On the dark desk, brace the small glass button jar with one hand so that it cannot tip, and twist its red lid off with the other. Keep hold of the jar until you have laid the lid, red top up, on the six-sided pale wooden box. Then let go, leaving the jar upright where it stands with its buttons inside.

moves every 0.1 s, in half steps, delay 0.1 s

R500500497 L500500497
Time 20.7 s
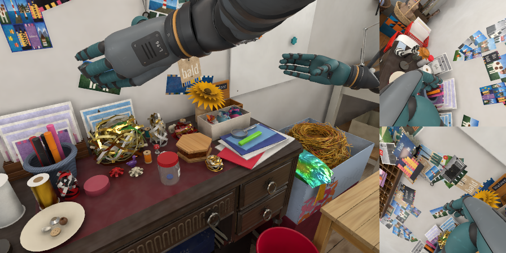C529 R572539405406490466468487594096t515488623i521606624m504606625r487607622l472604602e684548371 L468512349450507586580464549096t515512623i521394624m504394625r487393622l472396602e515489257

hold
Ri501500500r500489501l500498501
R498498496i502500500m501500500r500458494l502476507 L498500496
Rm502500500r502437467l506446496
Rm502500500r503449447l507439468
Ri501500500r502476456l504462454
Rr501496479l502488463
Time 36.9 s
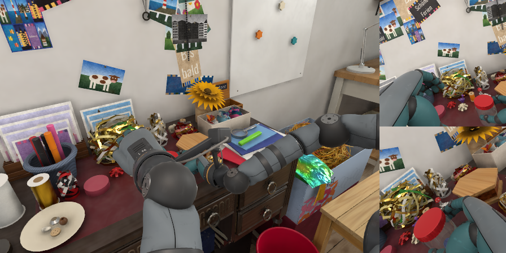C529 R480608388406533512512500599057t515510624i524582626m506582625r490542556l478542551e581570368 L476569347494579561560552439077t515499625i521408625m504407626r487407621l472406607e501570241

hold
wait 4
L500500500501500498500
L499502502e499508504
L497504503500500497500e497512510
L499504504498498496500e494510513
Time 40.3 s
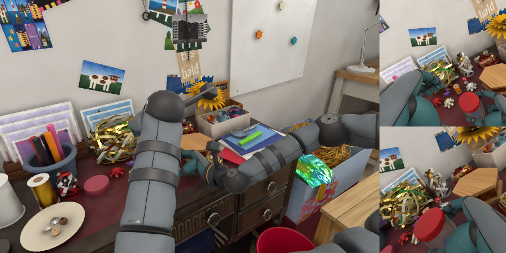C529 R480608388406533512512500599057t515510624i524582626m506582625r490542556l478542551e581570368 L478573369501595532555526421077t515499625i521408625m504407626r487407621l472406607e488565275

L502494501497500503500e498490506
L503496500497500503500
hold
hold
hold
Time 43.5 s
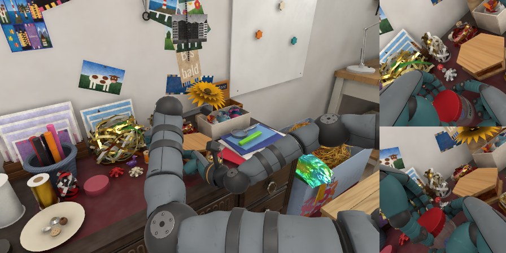C529 R480608387406533512512500599057t515510624i524582626m506582625r490542556l478542551e581570368 L478598388500600500540500408056t515489625i521418625m504419626r487423621l472423609e491569301

L503498500500468500500t505456486i499526495m501516496r500502500l500502500
L503498500500446500500i499527495m501517496r500504500l500504500
L503498500502422501500l500503500
L504498501502408501500
L504498501500406500500e529478571
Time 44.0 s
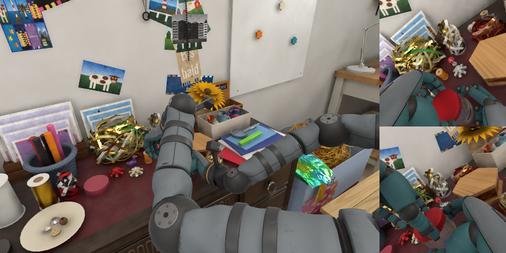C529 R480608388406533511512500599057t515510624i524582626m506582625r490542556l478542551e581570368 L479598387500600500572500431053t515487624i521418625m504419625r487426622l472424609e493568305

L503498503500406500500e531452572
L504500501499404502500r501506499e539440574
L504498501499412502500e548442574
L503498500499426502500
L503498500500448500500i499528494r500501500
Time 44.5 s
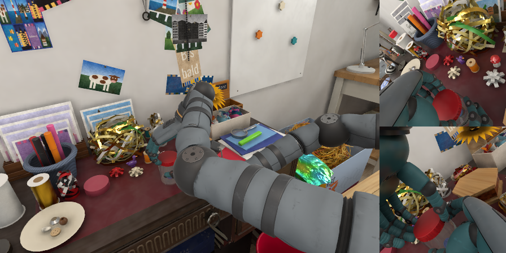C529 R480608388406533512512500599057t515510624i524582626m506582625r490542556l478542551e581570368 L479598388500600500599500511053t515487624i521418625m503419625r487428621l472424609e502557323

hold
L503498500500496500500
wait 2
Lt502477496i499514498m501509498r500501500
Lt499500500i500501500m500501500r500501500
Lt500501500i500499500m500499500r500499500l500499500
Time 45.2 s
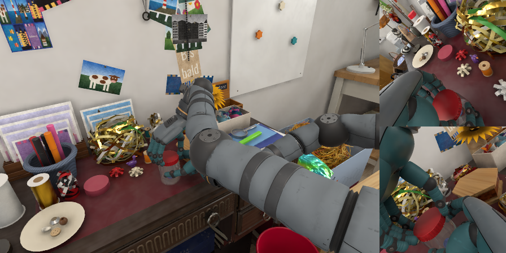C529 R480608388406533512512500599057t516510624i524582626m506582625r490542556l478542551e581570368 L479598388500600500594500534054t515487624i521418625m504418626r487427622l472424609e507555329

Lt500501500i500499500m500499500r500498500l500498500
Lt500501500i500498500m500498500r500497500l500497500
Lt500502500i500498500m500498500r500497500l500496500
Lt500509500i500492500m500492500r500487500l500488500
Lt500508500i500490500m501489500r500486500l501490500
Lt500505500i500494500m501493500
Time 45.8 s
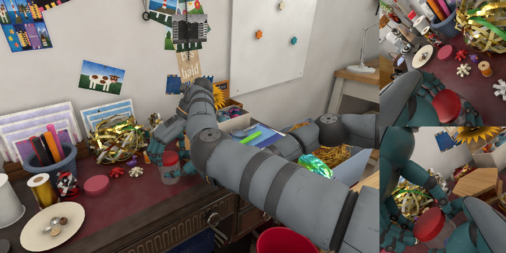C529 R480608388406533512512500599057t516510624i524582626m506582625r490542556l478542551e581570368 L479598388500600500594500534069t515494625i521410626m503411626r487418622l472414610e507555329

Lt501500500i499500500m501500500l500497499
L501500496500512500500t500499500i500504500m500504500r501499500
L501500496500534500500t500499500i500504500
L501500496500558500500i500503500l500499500
L501498496500578500500
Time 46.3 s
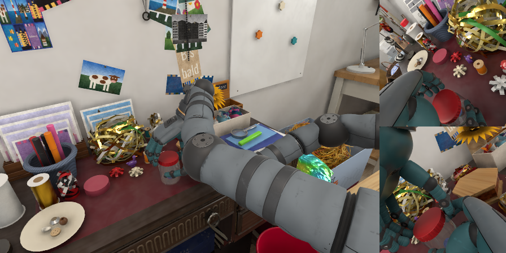C529 R480608388406533512512500599057t516510624i524582626m506582625r490542556l478542551e581570368 L479598388500600500599500516072t515496624i521410625m504410626r488411622l472409609e504556326

L501498496500590500500
L503500497500592500500
L501500498500592500500
L501500498500592497500
L501498498501584498500
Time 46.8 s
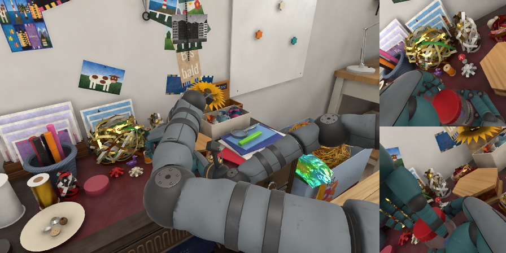C529 R480608388406533512512500599057t516510624i524582626m506582625r490542556l478542551e581570368 L479598388500600499577500436071t515496624i521411626m504410626r488411622l472409609e492556306

L501496498503572500500
L500498500500548500500
L501500498500522500500
L503498500
hold
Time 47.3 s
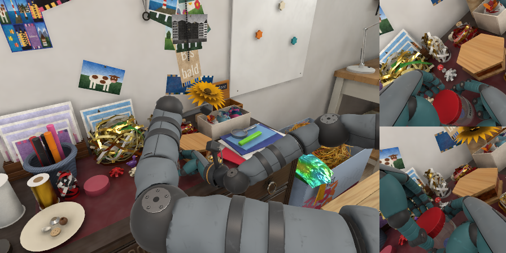C529 R480608388406533512512500599057t516510624i524582626m506582625r490542556l478542551e581570368 L479598388500600500540500408071t515496624i521411626m504410626r488411622l472409609e489557298

hold
Lt500495500i500504500m500505500r500504500l500505501
hold
Li500504500m500505500r500504500l500505500
Lt500496500i500504500m500505500r500504500l500504500
Lt500496500i500505500m500505500r500505500l500504500
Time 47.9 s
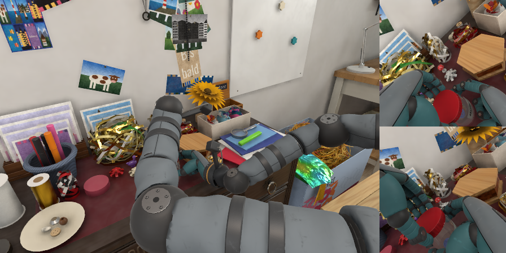C529 R480608388406533512512500599057t516510624i524582626m506582625r490542556l478542551e581570368 L478598388500600500540500408062t515492624i521414626m504415626r488414622l473414610e489557298

Lt500496500m500506500r500505500l500504500
Lt500494500m500502499r500505500
Lt501476497i500511499m500506498
Lt503460490i500520497m500510497
Lt504456487i500523496m500513497
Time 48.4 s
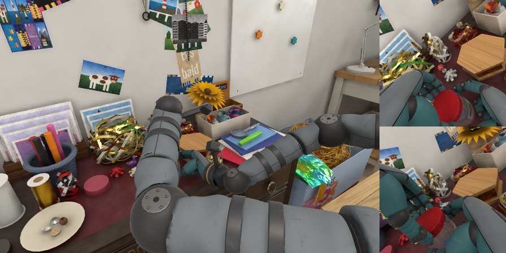C529 R480608388406533512512500599057t516510624i524582626m506582625r490542556l478542551e581570368 L478598388500600500540500408056t515489625i521417626m504418625r488421622l473420609e489557298

L503498500500488500500t504456486i499526495m501515497r500501500l500501500
L503498500500468500500m501516497r500503500l500503500
Rt501545487i499476495r500501500 L503498500500446500500
L503498500499424502500
L504498501499410502500
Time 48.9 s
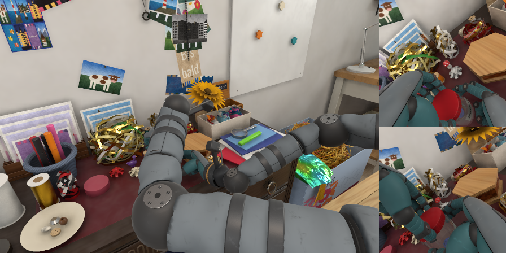C529 R480608388406533512512500599057t516510624i524582626m506582625r490542556l478542551e581570368 L479598387501600500560500420053t514486624i521417625m504418625r488424622l473422609e489557300

L503498503500404500500
L502498501500404500500
L503498500500404500500
L503498500497412500500
L503498500497426500500t507458486i499527495m500517496
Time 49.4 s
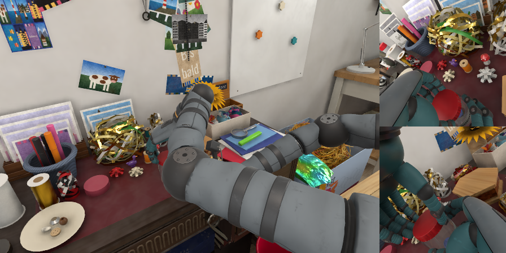C529 R480608388406533511512500599057t516510624i525582625m507582625r490543556l478542551e581570368 L479598388500600501600500496053t513486624i521417625m504418625r488424622l473423609e498555319

L504498498500448500500
L504498498500476500500
hold
hold
Lt504467492i499521497m501513498
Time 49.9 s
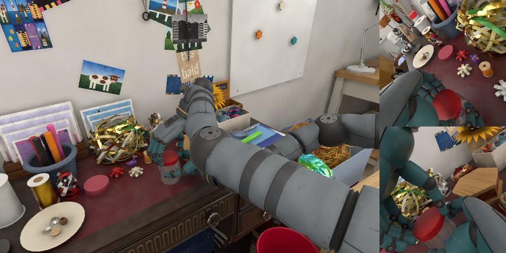C529 R480608388406533511512500599057t515510624i525582625m507582625r490543556l478542551e581570368 L479598388500600500594501534053t515485624i521417625m503418625r488424622l473423609e507554329

Lt501489499i500507500m500504500
Lt500501500i500499500m500499500r500499500l500499500
Lt500501500i500499500m500499500r500498500l500498500
Lt500501500i500498500m500498500r500497500l500497500
Lt500501500i500498500m500498500r500497500l500497500
Lt501505500i500495500m500495500r500493500l500493500
Lt501510500i500491500m501491500r500488500l500489499
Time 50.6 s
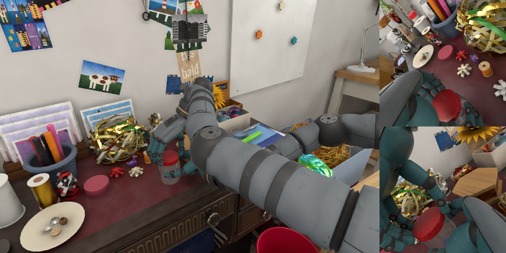C529 R480608388406533511512500599057t515510624i525582625m507582625r490543556l478542551e581570368 L479597388500600500594500534060t514489625i521413626m503414626r488421622l472419609e507554329

Lt500508500i500494500m501494500
Lt500504500i500498500m501498500
Li500503500m500503500
Lt500499500i500504500
Li500504500
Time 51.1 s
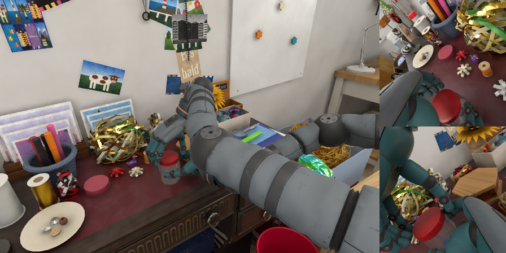C529 R480608388406533511512500599057t515510624i525582625m507582625r490543556l478542551e581570368 L479598388500600500594500534073t515497625i521408626m504409626r488410622l472409608e507554329

hold
Rt503545487i497476496 L501498496500504500500
L501498496500524500500
L501500498500546500500
L501500498500568500500
L503500497501584498500
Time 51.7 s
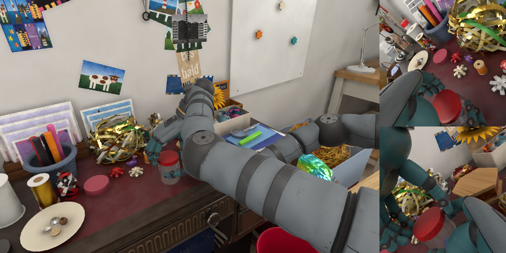C529 R480608388406533511512500599057t516510624i524582626m506582625r490543556l478542551e581570368 L479597388500600500599500517071t515496625i521411626m504410626r488410622l472409608e503554325

L501500496501590498500
L501498496500592500500
L501498498500592500500
L501498498500588500500
L501498498501576498500
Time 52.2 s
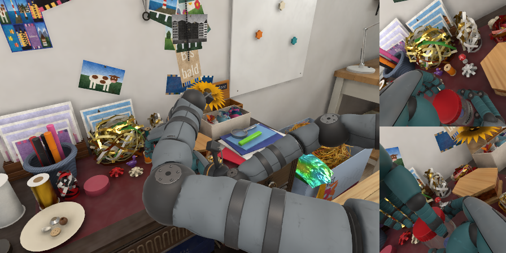C529 R480608388406533512512500599057t516510624i524582626m506582625r490543556l478542551e581570368 L479598388500600499578500437071t515496625i521411626m504410626r488410622l472409608e491555305

L501498498501560498500
L500498500502536501500
hold
L501498498
hold
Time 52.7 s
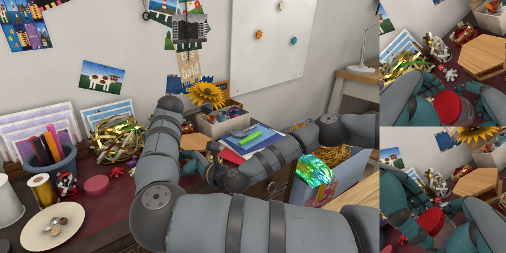C529 R480608388406533512512500599057t516510624i524582626m506582625r490543556l478542551e581570368 L479597388500600500542500409071t515496625i521411626m504410626r488410622l472409608e489556298

Lt500498500i500502500m500503500r500502500l500505501
Lt500496500i500504500m500505500r500504500l500507501
Li500504500l500506500
Lt500496500i500504500m500505500r500504500l500504500
Lt500496500i500504500m500505500r500504500l500504500
Li500504500m500506500r500505500l500506500
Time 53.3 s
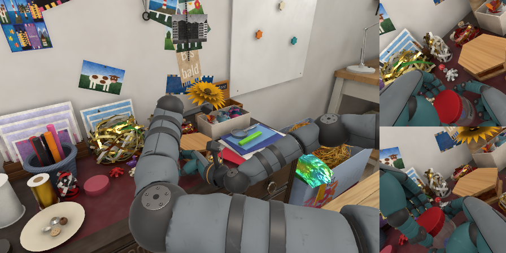C529 R480608388406533512512500599057t516510624i524582626m506582625r490543556l478542551e581570368 L478597387500600500542500409062t515492625i521415626m504415626r488414622l473416609e489556298

Lt500496500i500499500m500501500r500505500
Lt500493500i500503500m500503499r500506500l500501500
Lt501476497i500512499m501507498
Lt503461491i500522497m501512497
L503498500500496500500t504457488i499524496m501514497
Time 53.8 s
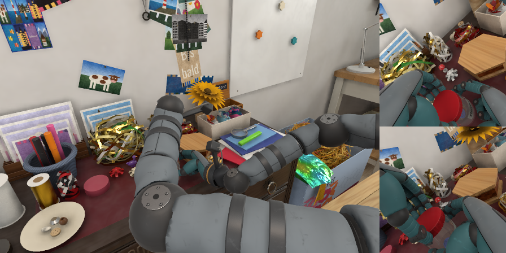C529 R480608388406533512512500599057t516510624i524582626m506582625r490543556l478542551e581570368 L478597387500600500542500409056t515489625i521417626m504418626r488422622l472421609e489556298

L503498500500480500500t505456487i499526495m500516497r500501500l500501500
L504498501500460500500m500517496r500503500l500503500
L504498501500434500500
L504498501500414500500t505457486
L504498501500406500500
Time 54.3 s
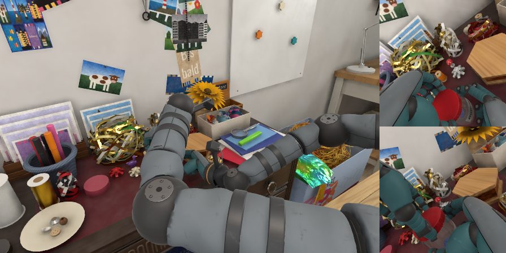C529 R480608388406533511512500599057t516510624i524582626m506582625r490543556l478542551e581570368 L478597387500600500567500426054t514487625i522418626m503418625r488425622l472423609e490556302

L504498501500406500500
L503498503500406500500
L503498503498408499500
L504498501498420499500
L504498498499438502500
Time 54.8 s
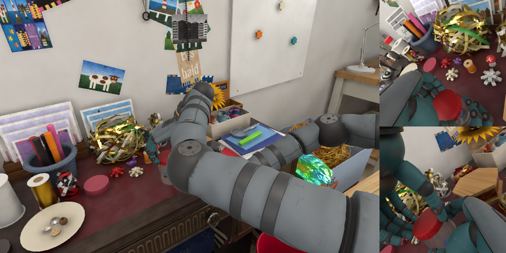C529 R480608388406533511512500599057t516510624i524582626m506582625r490543556l478542551e581570368 L479597388500600500600500505054t514486624i522418626m503418625r488425622l472423609e500554321

L504492498499464502500
L503488500
hold
hold
hold
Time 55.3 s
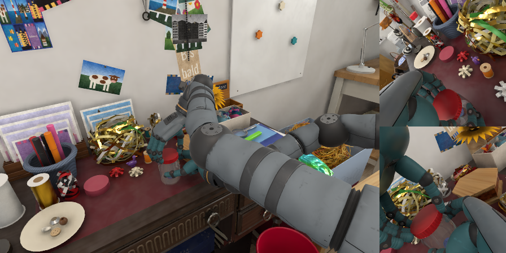C529 R480608388406533512512500599057t516510624i524582626m506582625r490543556l478542551e581570368 L479596388500600500594500534054t515486624i522417626m503418625r488425622l472423609e507552329

L503492497500504500500
L503484497500510500500
L503476500500516500500
L504470501500522500500
L511472512500528500500
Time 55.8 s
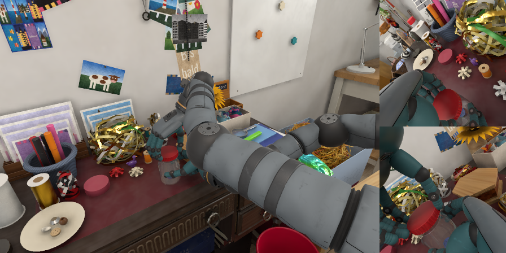C529 R480608388406533512512500599057t516510624i524582626m506582625r490543556l478542551e581570368 L479593388500600499596500527054t516486624i522417626m503418625r488425622l472423609e506551328

L518478523500532500500
L525488536500534500500
L529496543500534500500i498527494
L531500544500534500500
L529500543503534500500
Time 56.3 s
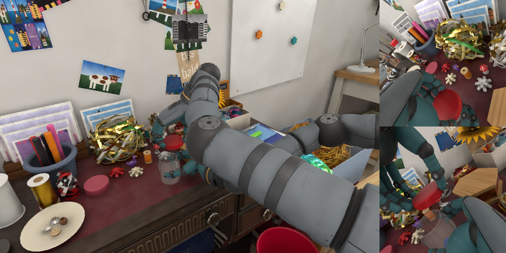C529 R480608388406533512512500599057t516510624i524582626m506582625r490543556l478542551e581570368 L484588396500600499600500498054t516486624i521417626m503418625r488425622l472423609e506548328

L528498544503534500500
L530500546500534500500
L531500544500532500500
L529500543502532501500
L529502543502534501500
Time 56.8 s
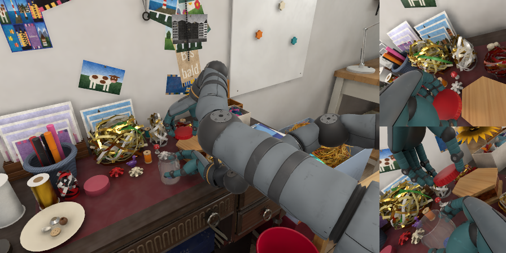C529 R480608388406533512512500599057t516510624i524582626m506582625r490543556l478542551e581570368 L491588409500600499594500466054t516486624i520417625m503418625r488425622l472423609e512548333

L528508541501534498500
L526526537501534498500
L521546531500530500500t502458487
L513556516502522501500
L505556504502512501500
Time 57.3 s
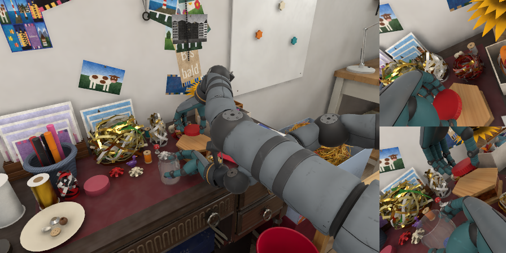C529 R480608388406533512512500599057t516510624i524582626m506582625r490543556l478542551e581570368 L498594420500600499579499438054t516486624i520417625m503418625r488425622l472423609e517551337

L500542497500506500500
L501526496
L501512496503502500500
hold
hold
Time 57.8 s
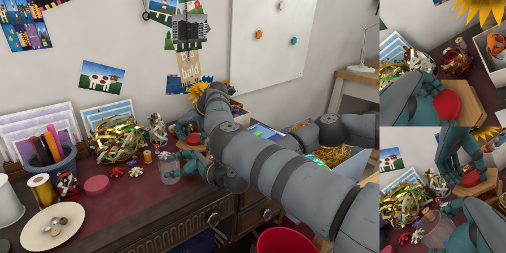C529 R480608388406533512512500599057t516510624i524582626m506582625r490543556l478542551e581570368 L499604421500600500574500433054t516486625i520417625m503418625r488425622l472423609e516556336

Lt500467492i500521497m502513498
Lt500489499i500507500m501504500
Lt500501500i500499500m500499500r500499500l500499500
L503504497t500501500r500498500l500498500
Lt500501500i500498500m500498500r500497500l500497500
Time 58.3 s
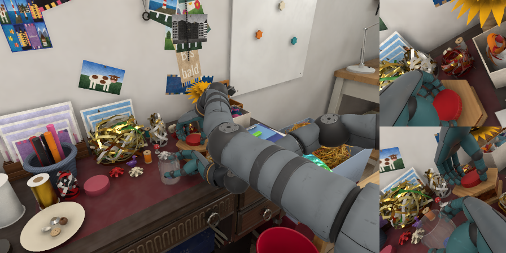C529 R480608388406533512512500599057t516510624i524582626m506582625r490543556l478542551e581570368 L499604421500600501574501433056t516488625i521416625m503418626r488425622l472423609e515556336

Lt500501500i500498500m500498500r500497500l500497500
Lt500505499i500494500m500494500r500493500l500493500
Lt500513499i500490500m500487500r500486500l500487499
Lt499514499m501485500r500486500l500488498
Lt499507500i500496500m501486500
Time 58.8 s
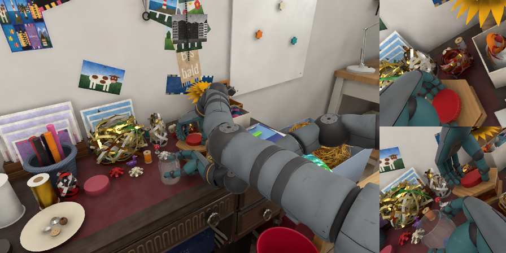C529 R480608388406533512512500599057t516510624i524582626m506582625r490543556l478542551e581570368 L499604421500600501574500433068t516494624i520409625m503412625r488417622l472414609e516556336

L501500496t500499500i500501500m501490499r500497499
L501490496i501503500
L500476497m501498500
L500458497m500506501
Re501502498 L503448497i500501500m500509501e512482507
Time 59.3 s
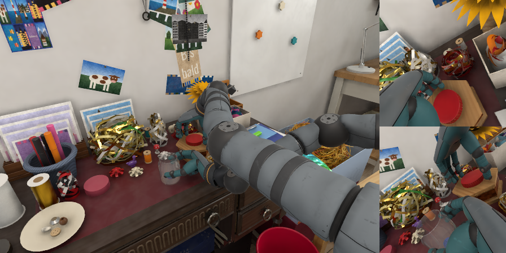C529 R480608388406533511512500599057t516510624i524582626m506582625r490543556l478542551e581570368 L499602421500600500574500433081t515499624i521408625m504397624r488408621l473410609e515555336

L503446497m499509501
L503452497
L503470497m500503500
hold
hold
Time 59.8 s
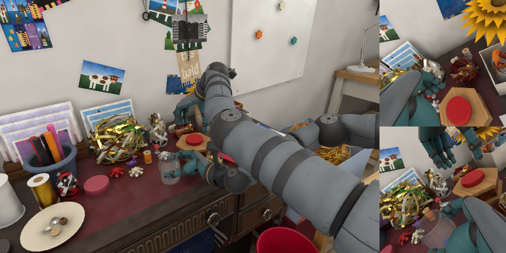C529 R480608388406533512512500599057t516510624i524582626m506582625r490543556l478542551e581570368 L499590421500600500574500433076t515499624i521408625m504408626r488408621l473410609e516550336

hold
hold
L501500496
L499500494
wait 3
Rt500524497i499487499m500488498 L502492488506500502500t500504501i500495500m500495500r500495500l499493497
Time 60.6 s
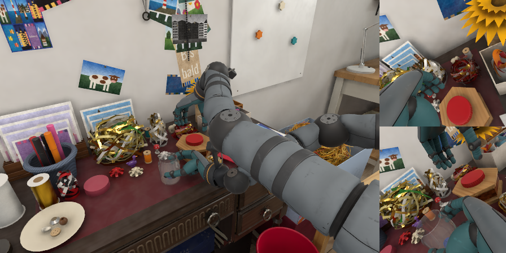C529 R480608388406533512512500599057t516510624i524582626m506582625r490543556l478542551e581570368 L499590421500600500574500433075t515499624i521408625m504408625r488408621l473410609e516550336

Rt500501500i500499500m500499500 L505486475512500505500t500510500i500490500m500490500r500490500l499488495
Rt500499500i500501500m500501500 L505480463518500507500t500510500i500489500m500489500r500489500
Rt500499500i500502500m500502500 L507476457522500508500l499491496
R501498498t500499500i500502500m500502500 L509474455522500508500
R501496498t500498500i500502500m500502500 L510474456522500508500t500501500
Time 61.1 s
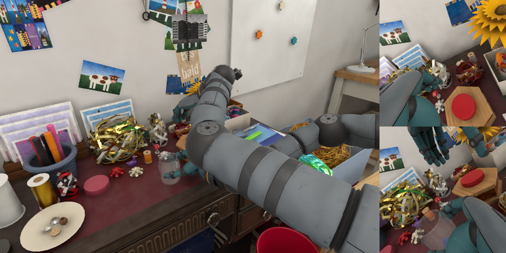C529 R480608388406533511512500599062t516507624i524584626m507584625r490543556l478542551e581570368 L499586415495599513574513434096t515509624i521397625m504397626r488397621l472399604e504551326

Rt499493500i499508500m499508500r500499502l501498502 L509474458524500509500
Rt499490500i499513500m499513500r500498506l500499503 L509474458524500509500
Rt499487500i499513500m500516500r500499505l501498506 L509474458521500509500
R504496498t500488499i500512499m500514500r500499503l500499503 L508474460521500509500
R515494494t500493499m500507500r500500502 L508480468518500507500
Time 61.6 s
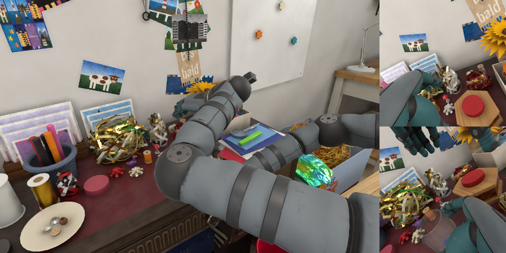C529 R480608387406533511512500599086t515497625i524597626m506598625r490541561l478541554e581570368 L501578404486593535572534439096t515510624i521398626m504397626r488396621l472398604e494552312

R530488489i500503500m500501500r500500502l500500502 L508488478510500503500
R544480479r500501503 L505494488504500501500
R554472469r500500502
R566464461r500500502l501500502
R576458459
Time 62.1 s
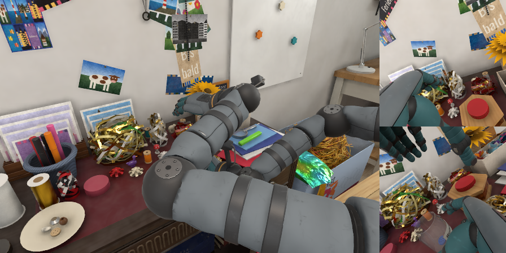C529 R488604383406533511512500599096t515490624i524603625m506604626r490541564l478540558e586566375 L502575399483588544571542443096t515510624i521398626m504397626r488396621l472398604e492553307

R582456464r500499501
R586458472r500499501l500499501e536456532
R589460483
R590464492
R572474498e540470523 Le502502501
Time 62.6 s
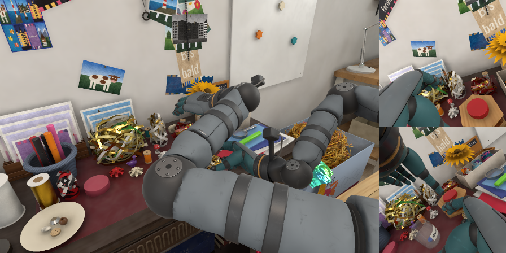C529 R511592375406533511512500599096t515490624i524604625m506604626r490540566l479539560e597555385 L502575399483589543571542443096t515510624i521398626m504397626r488396621l472398604e492552307

R550482500e525468513
R524490499e512480505 L501498498e499504504
R507496498
R501500498
hold
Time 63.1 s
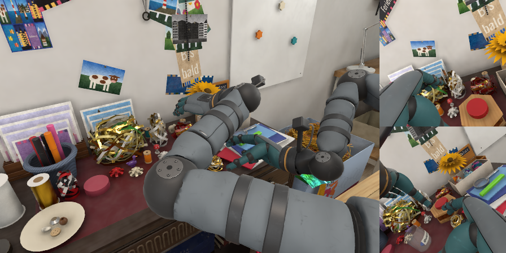C529 R522588375406533511512500599096t515490624i524604625m506604626r490540566l478539560e603550388 L502575399483589543571542443096t515510624i521398626m504397626r488396621l472398604e492553307

hold
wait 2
R500502497 L500500500
hold
hold
R501498498 L501498498
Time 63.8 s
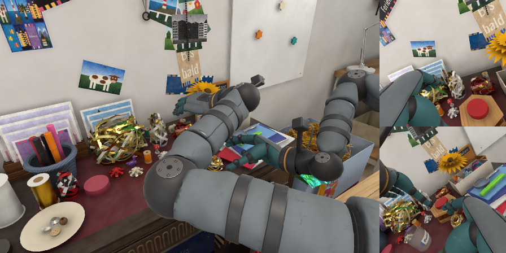C529 R522588374406533511512500599096t515490624i524604625m506604626r490540566l478539560e603550388 L502575399483589543571542443096t515510624i521398626m504397626r488396621l472398604e492553307

hold
hold
hold
hold
hold
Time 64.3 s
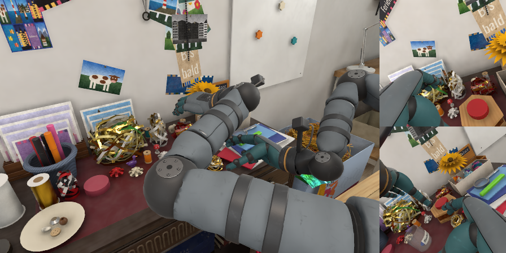C529 R522588374406533511512500599096t515490624i524604625m506604626r490540566l478539560e603550388 L502575399483589543571542443096t515510624i521398626m504397626r488396621l472398604e492553307

hold
hold
hold
hold
hold
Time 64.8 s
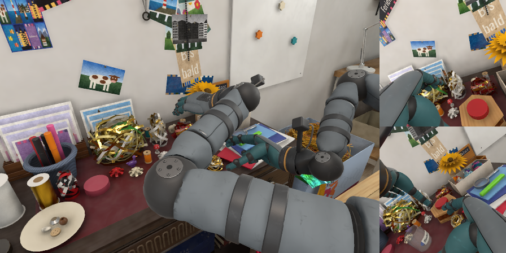C529 R522588374406533511512500599096t515490624i524604625m506604626r490540566l478539560e603550388 L502575399483589543571542443096t515510624i521398626m504397626r488396621l472398604e492553307

done
